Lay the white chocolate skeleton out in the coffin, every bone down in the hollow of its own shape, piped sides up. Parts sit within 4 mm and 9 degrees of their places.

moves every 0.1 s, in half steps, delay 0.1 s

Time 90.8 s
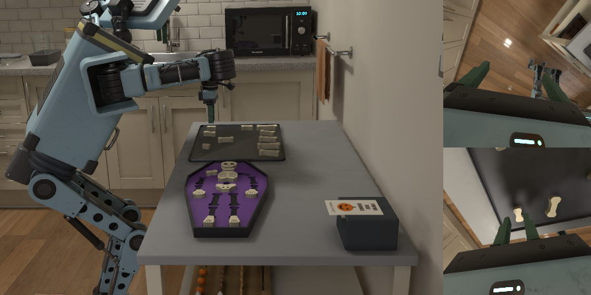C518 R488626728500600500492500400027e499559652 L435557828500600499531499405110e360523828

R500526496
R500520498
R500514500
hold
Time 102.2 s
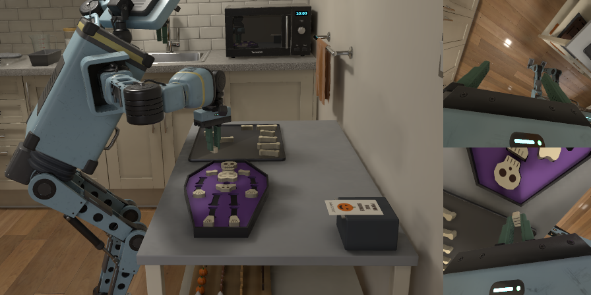C518 R493620623500600501415500447015e444567561 L435557828500600499531499405110e360522828

R518500395498534500500e433512480 Le498500500
R518500395498534500500e443514487
R520500395500536500500e451512489
R518502397498536500500e460506494
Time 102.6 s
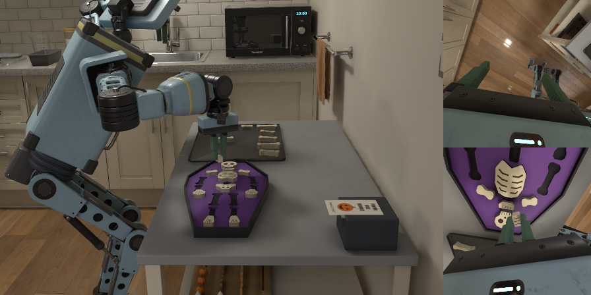C518 R497620600500600501405500470015e431569558 L435557828500600499531499405110e360522828

R516502401498536500500e470504496
R515506417498534500500e480502497
R512512433498534500500e488502499
R509514454498528500500
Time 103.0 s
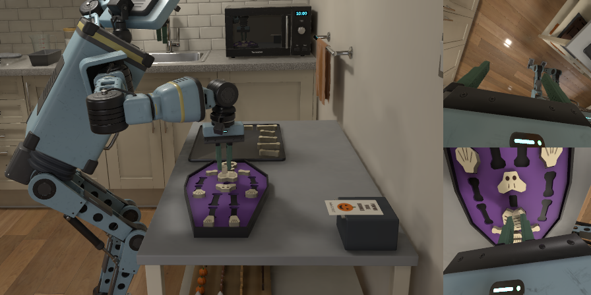C518 R500621581500600500400500496015e426570557 L435557827500600499531499405110e360522828

R506514474500522500500
R503510490500512500500
hold
hold
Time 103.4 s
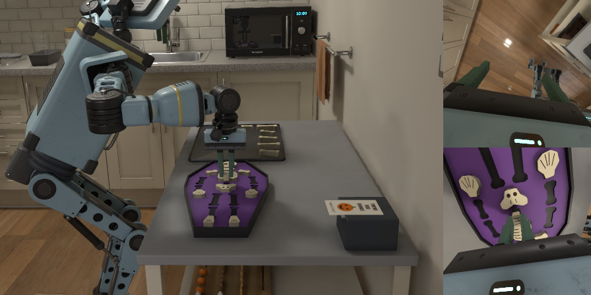C518 R501623578500600500400500506015e426570557 L435557828500600499531499405110e360522828

hold
R500506500
R500512500
R500516500
R500516500500500498500
